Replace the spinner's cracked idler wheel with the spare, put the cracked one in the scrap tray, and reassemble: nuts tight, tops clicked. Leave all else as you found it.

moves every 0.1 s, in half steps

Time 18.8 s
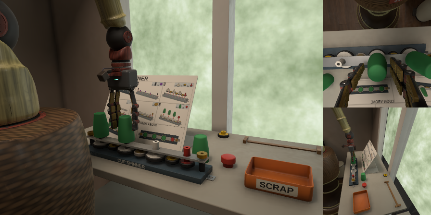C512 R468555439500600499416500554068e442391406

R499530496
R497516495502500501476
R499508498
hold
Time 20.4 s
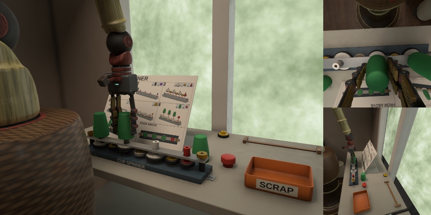C512 R468557439500600500416500554054e443392407

R501458498
R497444497
R493432502
R483424509
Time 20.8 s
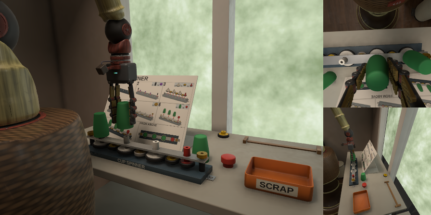C512 R467546439500600501416500554054e436386399

R455438524
R424462538
R405484547
R402494550
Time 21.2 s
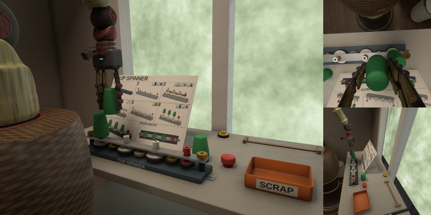C512 R453537446501600500416501554054e426382395

R402500548
R402500548
R400498548
R400498548
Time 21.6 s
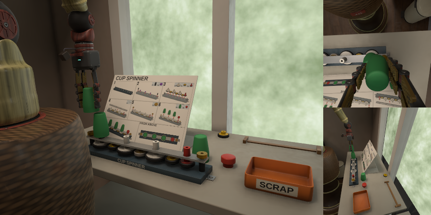C512 R432537457501600500416501554054e419382400

R403500546
R403500546
R402500548
R405506547
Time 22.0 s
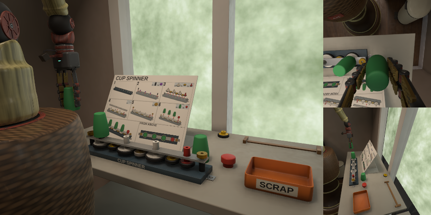C512 R411537468501600500416501554054e412384406

R412526543
R422550537
R445576525
R469594514
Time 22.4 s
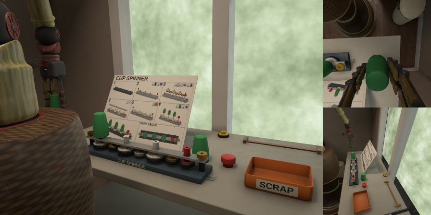C512 R395547476501600499416501554054e404391420

R489604503
R499604498
R502592494
R502572494
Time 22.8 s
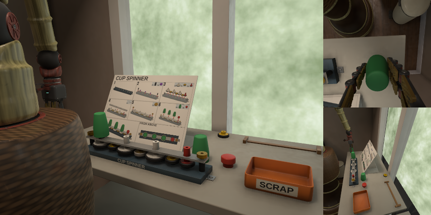C512 R393569477500600500416500554054e401405435

R501548496
R501528496500498500514
R501510496
R501502496
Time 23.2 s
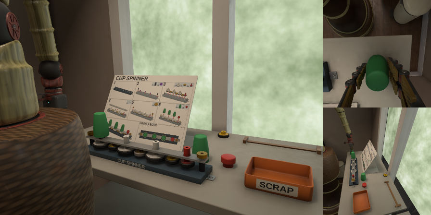C512 R393576477500600499415500553055e400410440

hold
hold
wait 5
R502496499
hold
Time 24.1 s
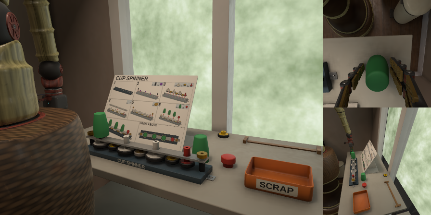C512 R393577477500600500415500553068e400410440

hold
R501496496
hold
R501494498
R501478498
R501456498
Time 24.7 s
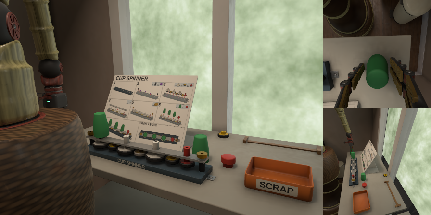C512 R393574477500600500415500553068e400409439

R501430498
R502410499
R503402497
R508402494
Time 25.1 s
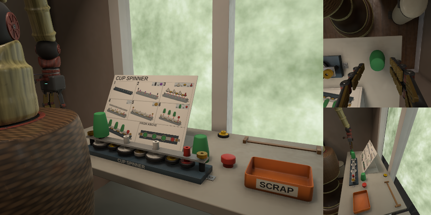C512 R394555476500600500415500553068e403397427

R527408487
R546418480
R567444470
R582468462
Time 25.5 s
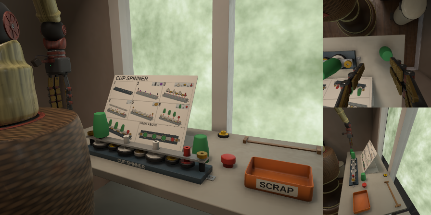C512 R405541472499600500415499553068e409387413

R592486458
R594494459501502498500
R592498456
R592498456
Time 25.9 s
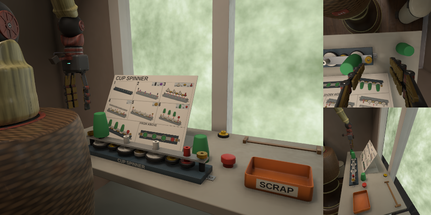C512 R424540463499600501416499554068e416385406

R592498458
R587498459
R568500466
R549500477
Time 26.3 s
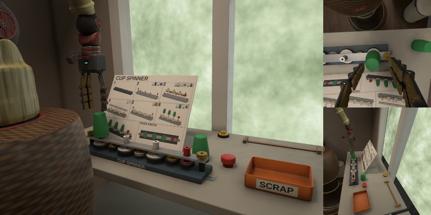C512 R440540456499600501416499554068e423384402

R525498487
hold
R501498498
hold
